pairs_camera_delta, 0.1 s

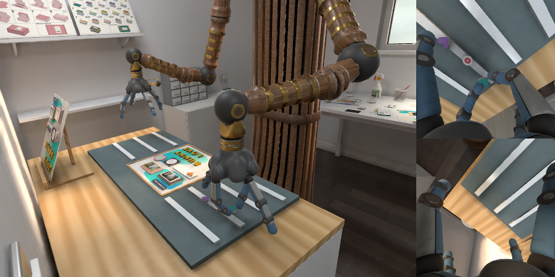R -352 -146 1396, 5 93 37, -79 26 -55, 195, tips 0 -110 179, 146 0 158, 0 109 178, -146 0 158. L 71 188 725, 6 93 37, 79 -27 55, 20, tips 0 19 179, 134 0 167, 0 -21 179, -134 0 167. Base. Camera 505, -6 -93 -36

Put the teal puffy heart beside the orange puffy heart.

R: position x=+0 y=+0 z=+0 thumb thumb_x=+0 thumb_y=+0 thumb_z=+0 index index_x=-1 index_y=+0 index_z=+0 ring ring_x=+0 ring_y=+0 ring_z=+0 | L: position x=-15 y=-19 z=+22 rotation rx=-0.3 ry=+0.8 rz=+0.0 grip=-15 thumb thumb_x=+0 thumb_y=-2 thumb_z=-1 index index_x=+0 index_y=+0 index_z=+0 middle middle_x=+0 middle_y=+4 middle_z=-2 ring ring_x=+0 ring_y=+0 ring_z=+0 | base forward=+0 left=+0 turn_left=+0.0
